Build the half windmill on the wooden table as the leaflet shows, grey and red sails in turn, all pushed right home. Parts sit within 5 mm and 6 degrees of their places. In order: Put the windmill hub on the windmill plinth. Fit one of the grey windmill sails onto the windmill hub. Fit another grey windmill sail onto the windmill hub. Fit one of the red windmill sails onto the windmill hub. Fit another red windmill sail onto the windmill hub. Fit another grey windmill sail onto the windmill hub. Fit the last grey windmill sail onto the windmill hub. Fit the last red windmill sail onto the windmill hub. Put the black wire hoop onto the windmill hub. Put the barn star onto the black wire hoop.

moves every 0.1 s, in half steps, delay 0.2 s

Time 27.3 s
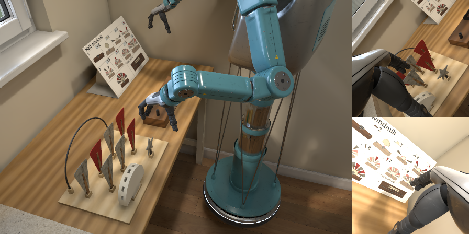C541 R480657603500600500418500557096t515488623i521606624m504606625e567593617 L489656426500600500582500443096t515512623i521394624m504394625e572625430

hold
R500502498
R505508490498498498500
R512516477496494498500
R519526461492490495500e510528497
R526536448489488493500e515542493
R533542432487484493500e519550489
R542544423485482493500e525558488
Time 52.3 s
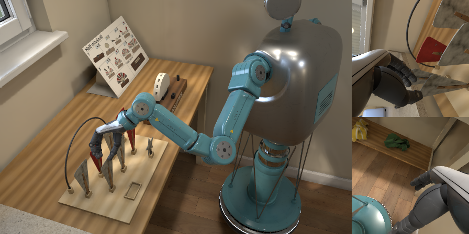C541 R594762557513591462415530543096t515488623i521606624m504606625e680712550 L444683411479586454596509473013t515467625i521439626m504439626e535678413

L500538500498500500500t500495500i500506500m500506500
L500526500t500495500i500507500m500506500
L500512500t500495500i500506500m500506500
Li500503499m500501499
Lt500493497i499506497m500502498
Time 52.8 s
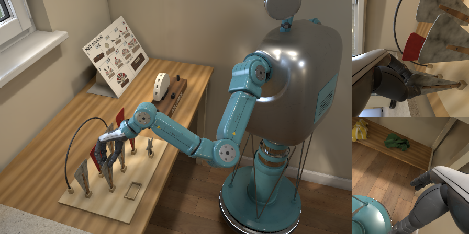C541 R594762557513591462415530543096t515488623i521606624m504606625e680712550 L444690411479586453596509473000t516461625i521447626m504447626e539682413

L500502500t501486494i499509496m501504497
Lt502483492i499511495m501506497
L500496500t502484494
L500482500
L502464501502500500500m500505498
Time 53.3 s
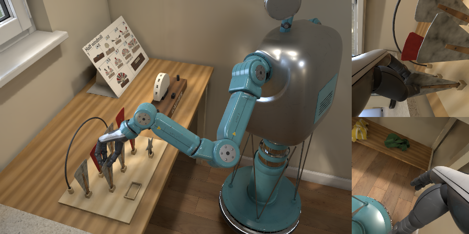C541 R594762557513591462415530543096t515488623i521606624m504606625e680712550 L444690411479586453596509473000t516459624i521448625m505447625e539682413

L517442510510500498500
L532424519519500493500
L546422527529500491500
L556428535534500489500
L557440545538498488500
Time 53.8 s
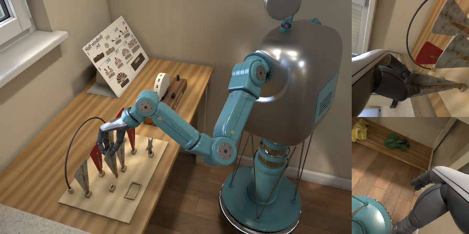C541 R594762557513591462415530543096t515488623i521606624m504606625e680712550 L450675415482592465596508474000t515459624i521449625m504447625e534678413

L551452555538498486500e486476495
L542466568538500486500e498470486
L535478580538500486500e508470482
L528490592538500488500e509480485
L523500599538498488500e501496498
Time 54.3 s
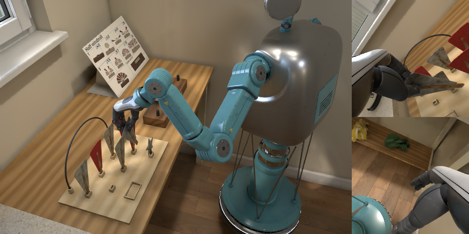C541 R594762557513591462415530543096t515488623i521606624m504606625e680712550 L463664432493600497597506477000t515459624i521449625m504448625e532672411

L518512601540498488500e498510507
L511520600540500488500
L508532597540500488500
L503540590540500488500
L496548582540500488500
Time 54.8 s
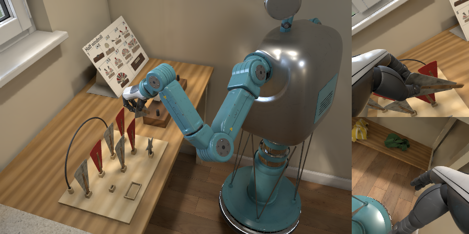C541 R594762557513591462415530543096t515488623i521606624m504606625e680712550 L468668462504594534598503479000t515459624i521449625m504448625e532674412

L490556575538500488500
L489564569538498488500
L488568565537498491500
L488568559533498492500
L491564552527500493500
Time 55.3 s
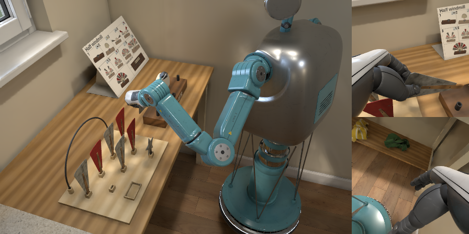C541 R594762557513591462415530543096t515488623i521606624m504606625e680712550 L466681480513579560598500480000t515459624i521449625m504448625e536686417

L497548538517500496500
L502532522510498498500
L502516510
hold
hold
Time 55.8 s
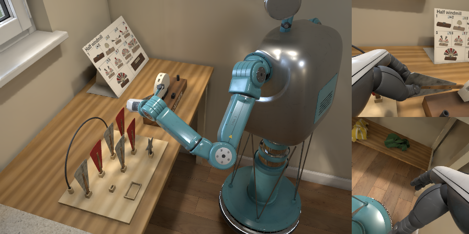C541 R594762557513591462415530543096t515488623i521606624m504606625e680712550 L465692489515569571598499480000t515459624i521449625m504448625e540693421

L500502506498504500500
L501504512499508502500
L500504516499510502500e491492496
L503504518500508502500
L505504519
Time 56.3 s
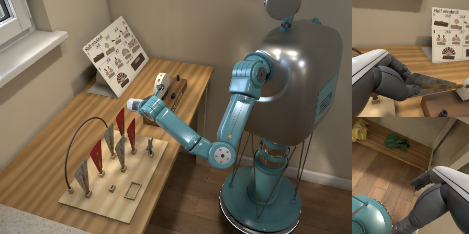C541 R594762557513591462415530543096t515488623i521606624m504606625e680712550 L465693491517570570597500476000t515459624i521449625m504448625e538692421

L505504521
L508506523
L508506523500500500500
L508506523
L505504519
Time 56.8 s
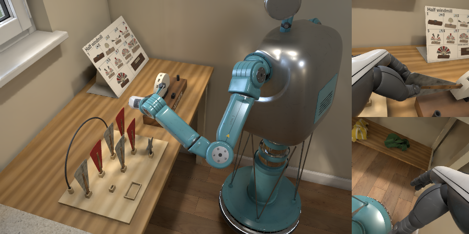C541 R594762557513591462415530543096t515488623i521606624m504606625e680712550 L467694497518570569597500474000t515459624i521449625m504448625e538693422

L503504512
Lt503484493i499509496
hold
hold
L500500502498500500500t501492497i500505498m500502499
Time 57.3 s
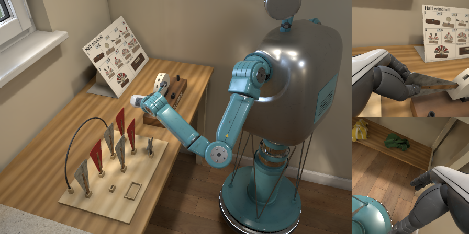C541 R594762557513591462415530543096t515488623i521606624m504606625e680712550 L468695499518570569597500474000t516459624i521448625m504448625e537693423

L500500502496500501500t500500501i500501500m500501500
Lt500501500i500499500m500499500
Lt500501500i500499500m500498500
L500500500t500502500i500498500m500497500
Lt500502500i500497500m500497500
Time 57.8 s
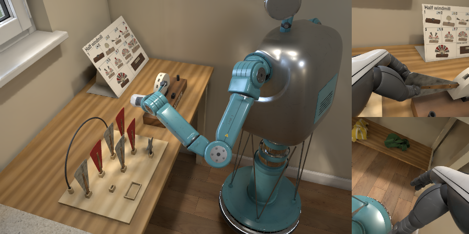C541 R594762557513591462415530543096t515488623i521606624m504606625e680712550 L468695500518571568597500474000t515461624i521446625m504446625e537692422

L500496498t500508500i500491500m500492500
L499494496t500509500i500490500m500491500
L497488488i500492500
L492478477t500504500m500496500
L488462462
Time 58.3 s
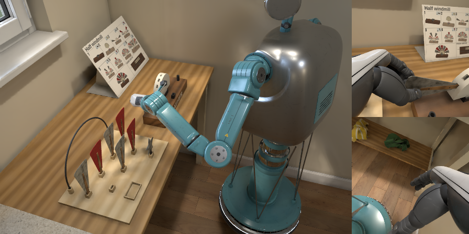C541 R594762557513591462415530543096t515488623i521606624m504606625e680712550 L467693499518571568597500474019t515470624i521436625m504436625e536692422

L486450444
L484448428503498497500
L481450418507498496500
L480454412509498496500
L479458408509498496500
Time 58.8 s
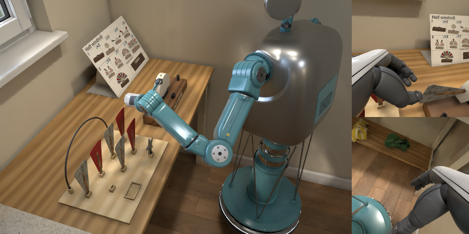C541 R594762557513591462415530543096t515488623i521606624m504606625e680712550 L463681483518569570597500475022t515471624i521435625m504435625e535688419

L478464407507498496500
L476470405508498498500
L475480403508498498500
L473490402505498497500
L471502402503498497500
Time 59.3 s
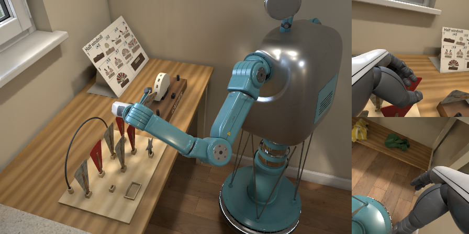C541 R594762557513591462415530543096t515488623i521606624m504606625e680712550 L457672458519562576597499477022t515471624i521435625m504435625e532682417

L472512406
L478522421502498500500
L482530439
L489532464
L494528485
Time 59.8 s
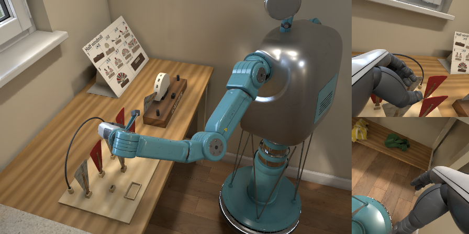C541 R594762557513591462415530543096t515488623i521606624m504606625e680712550 L451676435519559579598498478022t515471624i521435625m504435625e526674416

hold
L500504500
hold
hold
hold
hold
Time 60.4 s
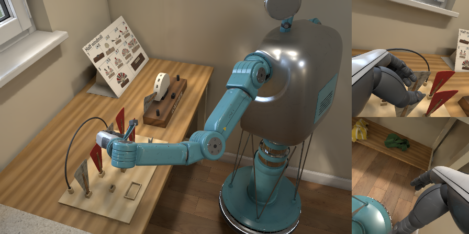C541 R594762557513591462415530543096t515488623i521606624m504606625e680712550 L450679433519560578598498478022t515471624i521435625m504435625e526674416

Le492506508
Le487512516
L500508500502500500500t500495500i500505500m500504500
L502520501503500497500
L502532500503500497500t500495500i500505500m500505500
L500544500t500496500i500505500m500505500
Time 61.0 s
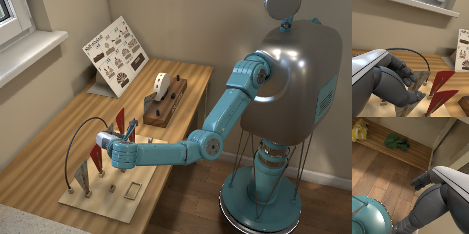C541 R594762557513591462415530543096t515488623i521606624m504606625e680712550 L450681433519559579598497478015t515468624i521438625m504438625e525677418

L500544500502500500500t500496500i500505500m500505500
L500534500t500496500i500506500m500505500
L500518500t500496500i500506500m500505500
L500508500t500496500i500505500m500505500
Lt500495500m500505500
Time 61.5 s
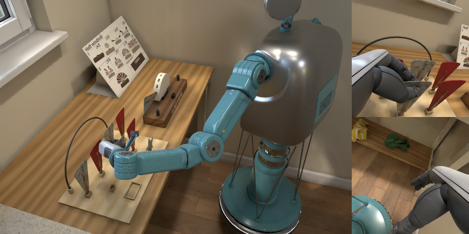C541 R594762557513591462415530543096t515488623i521606624m504606625e680712550 L450690433520557580597497478002t516462624i521446626m504445625e526680420

Lt500497499i500503499m500501499
Lt500491496i499507497m500502498
Lt501485494i499510496m500504497
L500492500t502483493i499510495m500505497
L500474500i499511496
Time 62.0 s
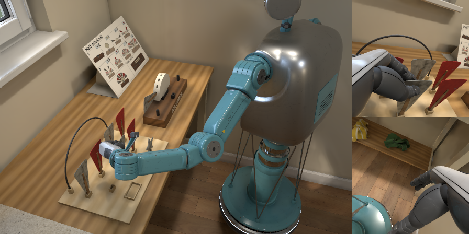C541 R594762557513591462415530543096t515488623i521606624m504606625e680712550 L450690433520557580598497478000t515460624i521449625m504447625e526680420

L499448502m501505498
L494422508498500500500i498511495e491468488
L489404515e484458487
L487398520498500500500
L485396531498500500500
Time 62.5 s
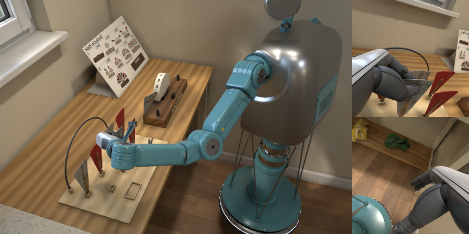C541 R594762557513591462415530543096t515488623i521606624m504606625e680712550 L449675435519558579598497478000t515460624i520449625m505447625e524674417

L486400543
L494418564
L503446586
L514476602504500499500
L520498609508500498500
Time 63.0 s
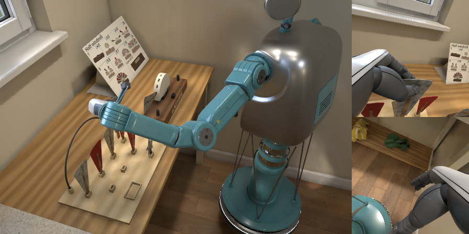C541 R594762557513591462415530543096t515488623i521606624m504606625e680712550 L447652449519559578598497478000t515459624i520449625m505447625e519665418

L522514610508500498500
L523524608508500498500
L525530607508500498500
L527534605508500500500
L527536605506500500500
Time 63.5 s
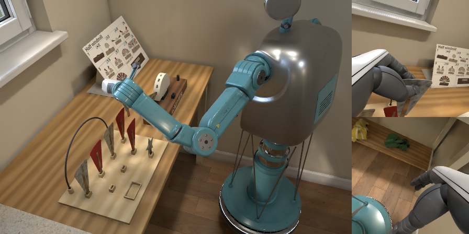C541 R594762557513591462415530543096t515488623i521606624m504606625e680712550 L453655478520555581598496478000t515459624i520449625m505447625e521676420

L525536605504500499500
L523534606
L521534606498500500500
L519532607495500503500
L520528609491498504500
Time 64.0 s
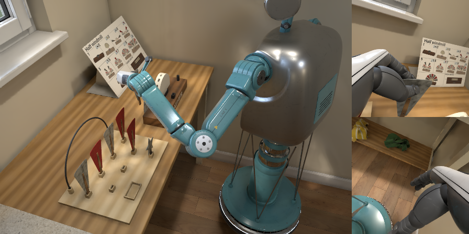C541 R594762557513591462415530543096t515488623i521606624m504606625e680712550 L461665510521554582597496478000t515459624i520449625m505447625e521679423

L517524605489498505500
L514520594487500505500
L509520582487500505500e451466542
L506518581483500506500m500506497e452510572
L506514587479500507500
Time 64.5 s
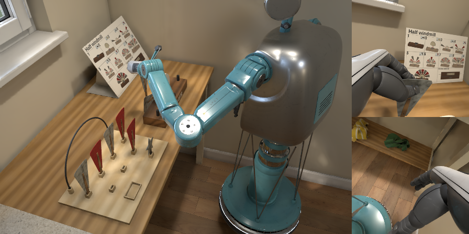C541 R594762557513591462415530543096t515488623i521606624m504606625e680712550 L464671533519562576598498478000t515459624i520449625m505447625e509668429

L507510591477500508500
L507510599471500509500
L507510608466500513500
L507506608462500514500
L507504599462500514500
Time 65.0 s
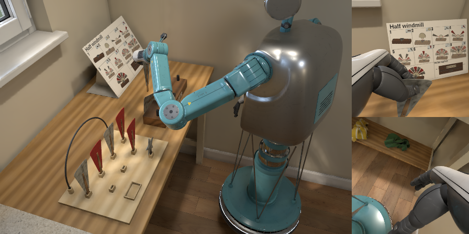C541 R594762557513591462415530543096t515488623i521606624m504606625e680712550 L466675558513580558598500478000t515459624i520449625m505447625e497674461

R500500500 L509506593462500514500
L513508590462500514500
L519510588464502511500
L526510584464502511500
L533512578462500514500
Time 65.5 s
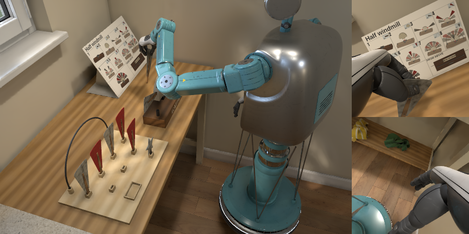C541 R594762557513591462415530543096t515488623i521606624m504606625e680712550 L469678582503596527597503477000t515459624i520449625m505447625e497665497

L541514570462500514500
L553518561464502513500
L564520550464502513500
L580524537464500513500e565472574
L589526527466500511500e562470563
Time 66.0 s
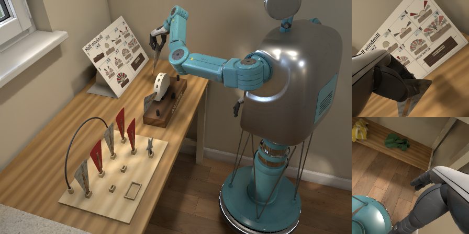C541 R594762557513591462415530543096t515488623i521606624m504606625e680712550 L481682598491599492596506474000t515459624i520449625m505447625e511655524

L585532515470500510500e557474552
L568534507473502509500e549484539
L541530500483500506500e530498521
L517522496e508502506
L503514495498500499500e500504498
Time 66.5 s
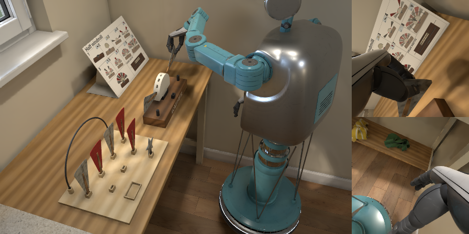C541 R594762557513591462415530543096t515488623i521606624m504606625e680712550 L499689601482593468596509472000t515459624i520449625m505448625e525650536

hold
hold
hold
L500502494501502504500
L499504488502502508500e480502485
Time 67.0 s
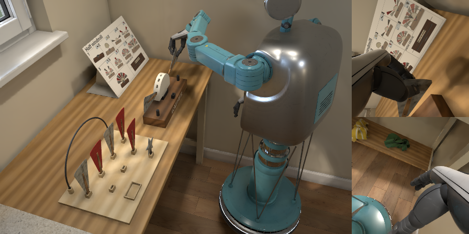C541 R594762557513591462415530543096t515488623i521606624m504606625e680712550 L500691600483593467596508472000t515459624i520449625m505448625e525650536

L497508482502502508500e474502480
L495508481501504506500e472498478
L495508479501502504500
L495506479
L494506477
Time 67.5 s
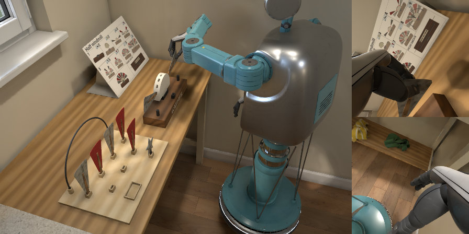C541 R594762557513591462415530543096t515488623i521606624m504606625e680712550 L499693596476592469594514470000t515459624i520449625m505448625e518651531

L494506477
L492506477
L493506481
L497504488
hold
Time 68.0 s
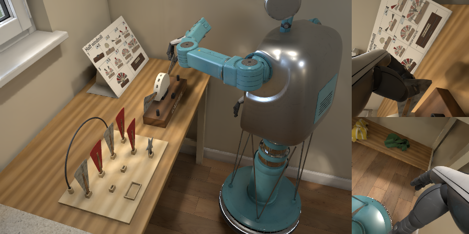C541 R594762557513591462415530543096t515488623i521606624m504606625e680712550 L497695590476592469594514470000t515459624i520449625m505448625e513653526

L500500498
hold
Lt502489496i500508497m500504498
L500500500498500500500t501496499i500503499m500501499
L500502500496500501500t500501500i500499500m500499500
Lt500501500i500499500m500499500
Lt500502500i500498500m500498500
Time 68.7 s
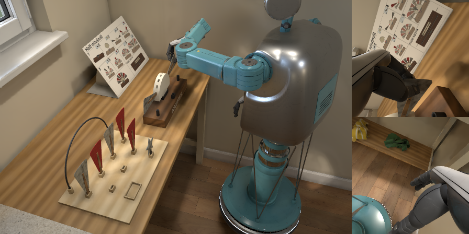C541 R594762557513591462415530543096t515488623i521606624m504606625e680712550 L497695589476592468594514470000t515460624i520448626m505447625e513653526

Lt500502500i500498500m500498500
L500498500t500506500i499493500m500494500
L500496502t500510500i500489500m500490500
L501494506t500507500i501490500
L503486514t500504500
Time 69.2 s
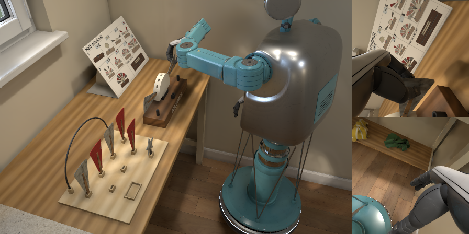C541 R594762557513591462415530543096t515488623i521606624m504606625e680712550 L497694589476591467594514470012t515467624i519441625m505440625e513653527

L505472521t500502500
L507448519506500499500
L502428508511498495500e493450496
L492418477518498491500e461432462
L484420446524498490500e435428424
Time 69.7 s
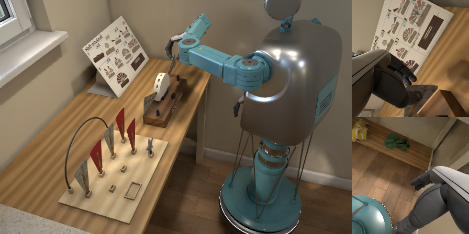C541 R594762557513591462415530543096t515488623i521606624m504606625e680712550 L498684593478593471595514471022t515472624i521435626m505435625e515646529

L477432419526498487500e426430397
L473446404522498488500e435430384
L472462398516498492500e448438379
L471476394513498493500e457458375
L468486391510500491500e466482377
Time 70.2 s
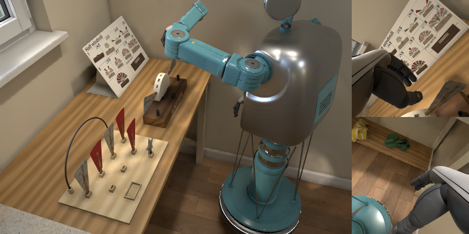C541 R594762557513591462415530543096t515488623i521606624m504606625e680712550 L493668576485598489596511474022t515472624i521435626m505435625e499628503

L468492391509500494500
L470496390505498495500
L468500393505498497500
L469502394505500497500
L469506394503500497500
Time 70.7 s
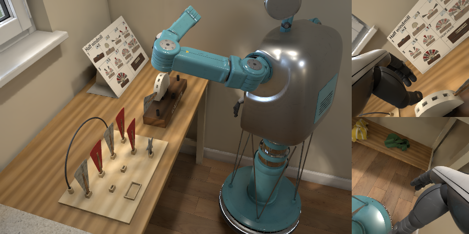C541 R594762557513591461415530543096t515488623i521606624m504606625e680712550 L484666545491600499597509476022t515472624i521435626m505435625e492628469

L469506394503500497500
L469504394503498497500
L468506393505498497500
L469506394505500497500
L469506394505500497500
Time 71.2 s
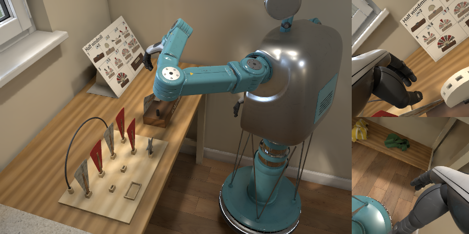C541 R594762557513591461415530543096t515488623i521606624m504606625e680712550 L476667517493600504597508476022t515472624i521435626m505435625e500637437

L469506394505500497500
L468510393505500497500
L469510394505498497500e577534429
L469510394505498497500e572534442
L467512397507500496500e569532453
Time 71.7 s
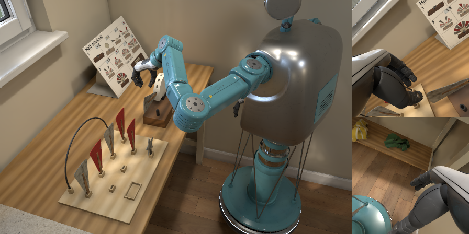C541 R594762557513591462415530543096t515488623i521606624m504606625e680712550 L468669491496600508597506476022t515472624i521435626m505435625e519645413

L468514399508500498500e565526463
L471520404506498499500e555524472
L474526416505498497500
L478530429
L486528454502500500500
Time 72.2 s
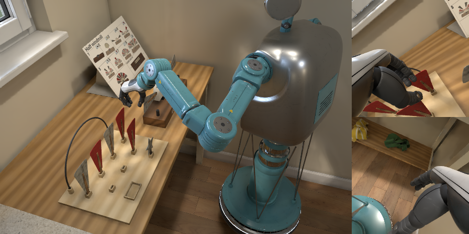C541 R594762557513591462415530543096t515488623i521606624m504606625e680712550 L460673465499599515597505478022t515472624i521435626m505435625e535652404

L495524479
L499514494
hold
hold
hold
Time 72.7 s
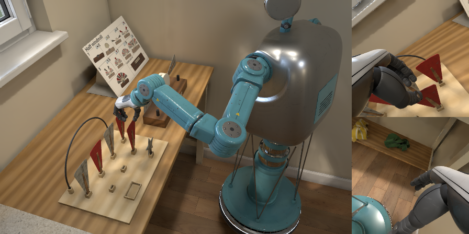C541 R594762557513591462415530543096t515488623i521606624m504606625e680712550 L458679457499599516597504478022t515472624i521435626m505435625e539653403

L500512500502500500500t500495500i500506500m499504500
L500526500504500499500
L500540498i500506500m500505500
Re500498500 L500546500t500496500i500506499m500505500e512512497
L500540502i500506500m500505500
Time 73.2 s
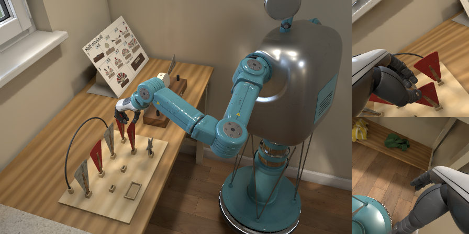C541 R594762557513591462415530543096t515488623i521606624m504606625e680712550 L458684457500598518597504478013t515467624i521440626m504439625e540654402

L500526500t500497500i500505500m500505500
L500514500t500496500i500505500m500505500
L500504500t500496500i500504500m500505500
Lt500496500m500504500
Lt499500500m500501500
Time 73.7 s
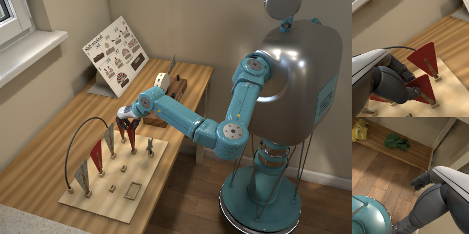C541 R594762557513591462415530543096t515488623i521606624m504606625e680712550 L458690457500598518597504478000t515462624i521448626m504447625e541655402

Lt500494498i500506498m500502499
L500498500t501487495i499509496m500504497
L500484500t502483493i499511495m501505497
L500464502502500500500
L506440509510500498500t502484494i499511495m501505497
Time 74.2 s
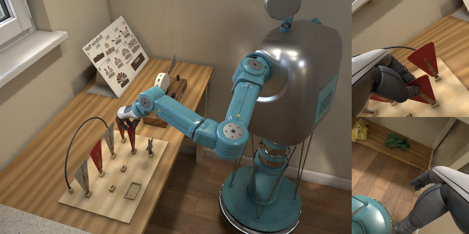C541 R594762557513591462415530543096t515488623i521606624m504606625e680712550 L458689457500598518597504478000t515461624i520450625m504448625e541655402

L514422515519500495500e496504501
L522418523529500493500e495510503
L529426532534500489500e495510503
L530434544536500489500
L531442558536500489500
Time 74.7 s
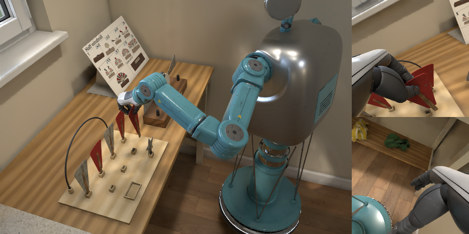C541 R594762557513591462415530543096t515488623i521606624m504606625e680712550 L464668463506592540598503479000t515460624i519450625m505449624e540656403

L532452570536500489500
L530464577537500491500
L520480577539500490500e491512506
L509496574538500488500e491516506
L497514567536500489500
